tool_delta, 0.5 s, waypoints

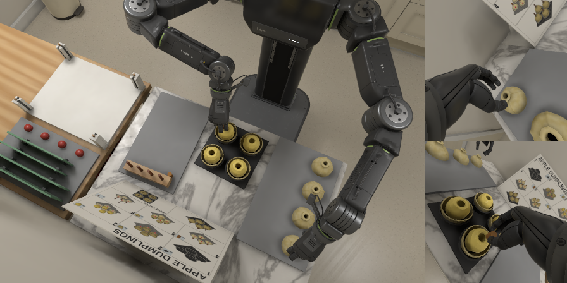R -8 917 428, 0 100 0, -10 0 -100, 9, tips 13 28 104, 20 50 105, 5 50 105, -8 35 47, -18 34 43. L 201 933 44, 0 100 0, 71 0 70, 33, tips 12 -16 105, 20 -62 105, 5 -62 105, -8 -34 56, -18 -33 51. Base. Camera 1017, -5 93 37, 100 5 0

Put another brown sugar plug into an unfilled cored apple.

R505496506500500500491t500513496i499495498m500494497r500500500l500500500 L500500500500500500499t500500500i500500500m500500500r500500499l500500500 B500500500
